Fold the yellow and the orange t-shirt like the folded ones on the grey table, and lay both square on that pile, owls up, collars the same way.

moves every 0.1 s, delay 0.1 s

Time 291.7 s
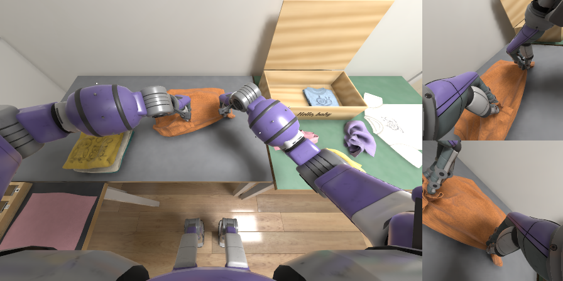C562 R516627352500600501467499594000t516539625i522552626m505550625r487547621e571586271 L475615338504600501477502403000t515462625i521449626m506452626r488453622e402554279 E500562

R504484502502503501500 L491470507500498492500
R504484502502503500500 L490470508501499492500
R504486502502503500500 L490472509501499493500e488484494
R504486503502503501500 L491474510501499493500e490485495
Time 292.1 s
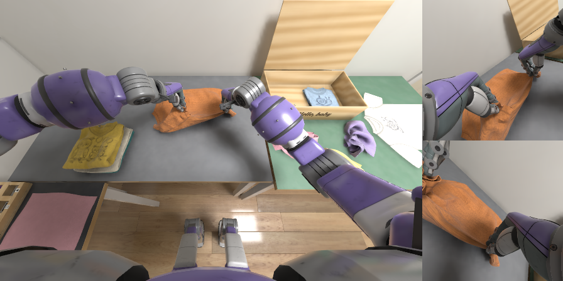C562 R517621353499600504471495596000t516539625i522552626m505550625r487547621e572585270 L472603341516599502479505402000t515462625i521449626m506452626r488453622e396549276 E500562

R504488503502503501500 L492477510500498494500
R503488504502503501500 L492478510500498494500
R502491503502502500500 L494482508501499495500
R502493502 L494486507501499496500
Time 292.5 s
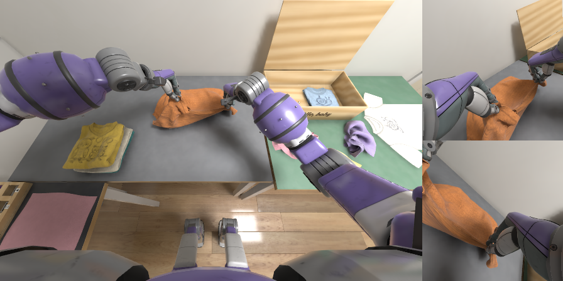C562 R519616355498600507475492597000t516539625i522552626m505550625r487547622e573585271 L469593345524597503482508402000t515462625i521449626m506452626r488453622e392543274 E500562

R502496501 L497493504
L499497502500500499500
hold
hold
